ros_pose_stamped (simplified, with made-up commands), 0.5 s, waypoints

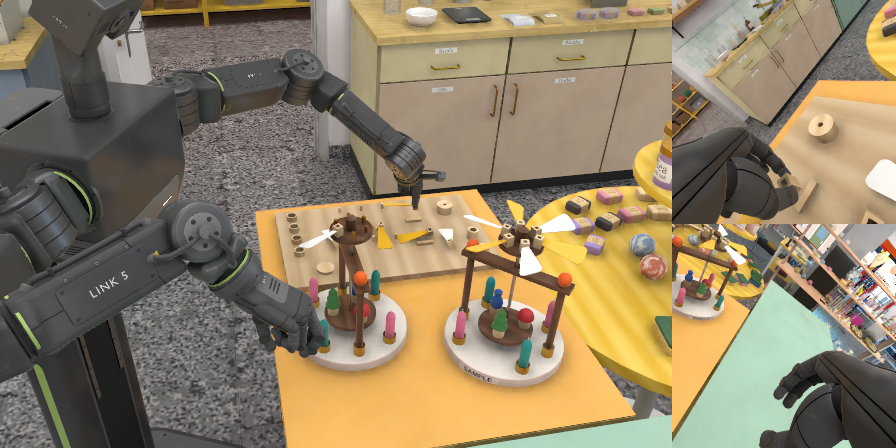R 454 -250 334, 0 0 -100, 99 17 0, 30, tips 12 18 104, 20 61 105, 6 60 105, -8 34 55, -18 33 50. L 505 533 75, 7 0 -100, 7 -100 0, 0, tips 12 -37 103, 14 -58 105, 5 -37 53, -8 -34 48, -18 -34 44. Base. Camera 668 -802 909, -22 80 -56, 97 26 -1
right_pose: {position: {x: 0.4540, y: -0.2502, z: 0.3344}, orientation: {x: 0.644, y: 0.765, z: -0.003, w: 0.000}}
right_gripper: {position: 0.0298}
right_thumb: {thumb_x: 0.0123, thumb_y: 0.0182, thumb_z: 0.1043}
right_index: {index_x: 0.0199, index_y: 0.0607, index_z: 0.1052}
right_middle: {middle_x: 0.0056, middle_y: 0.0605, middle_z: 0.1051}
right_ring: {ring_x: -0.0084, ring_y: 0.0341, ring_z: 0.0552}
right_little: {little_x: -0.0178, little_y: 0.0326, little_z: 0.0502}
left_pose: {position: {x: 0.5054, y: 0.5330, z: 0.0754}, orientation: {x: -0.999, y: -0.035, z: -0.033, w: 0.001}}
left_gripper: {position: 0.0000}
left_thumb: {thumb_x: 0.0120, thumb_y: -0.0368, thumb_z: 0.1035}
left_index: {index_x: 0.0139, index_y: -0.0582, index_z: 0.1051}
left_middle: {middle_x: 0.0053, middle_y: -0.0372, middle_z: 0.0533}
left_ring: {ring_x: -0.0081, ring_y: -0.0341, ring_z: 0.0483}
left_little: {little_x: -0.0178, little_y: -0.0337, little_z: 0.0438}
base: {forward: 0.0000, left: 0.0000, turn_left: 0.000}

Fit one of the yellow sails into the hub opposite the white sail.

right_pose: {position: {x: 0.4539, y: -0.2503, z: 0.3344}, orientation: {x: 0.644, y: 0.765, z: -0.002, w: 0.000}}
right_gripper: {position: 0.0300}
right_thumb: {thumb_x: 0.0124, thumb_y: 0.0180, thumb_z: 0.1043}
right_index: {index_x: 0.0200, index_y: 0.0602, index_z: 0.1050}
right_middle: {middle_x: 0.0056, middle_y: 0.0602, middle_z: 0.1051}
right_ring: {ring_x: -0.0087, ring_y: 0.0340, ring_z: 0.0545}
right_little: {little_x: -0.0173, little_y: 0.0327, little_z: 0.0496}
left_pose: {position: {x: 0.4920, y: 0.4316, z: 0.1428}, orientation: {x: -0.958, y: 0.284, z: -0.033, w: -0.006}}
left_gripper: {position: 0.0003}
left_thumb: {thumb_x: 0.0141, thumb_y: -0.0508, thumb_z: 0.0967}
left_index: {index_x: 0.0156, index_y: -0.0415, index_z: 0.1000}
left_middle: {middle_x: 0.0053, middle_y: -0.0372, middle_z: 0.0532}
left_ring: {ring_x: -0.0085, ring_y: -0.0353, ring_z: 0.0472}
left_little: {little_x: -0.0179, little_y: -0.0349, little_z: 0.0427}
base: {forward: -0.0001, left: 0.0001, turn_left: 0.000}
